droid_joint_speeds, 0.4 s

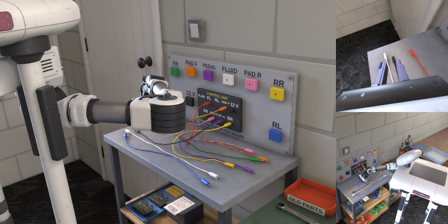R joints 81 89 -94 125 -76 45 -25, 691 14 97, 34 62 -71, 88 -48 0, 24. Torso joints 593. Camera -344 -784 572, 79 51 -34, 52 -85 -7

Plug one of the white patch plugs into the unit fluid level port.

[-0.15, -0.14, -0.14, -0.07, -0.02, 0.02, -0.26, 0.78, 0.000]
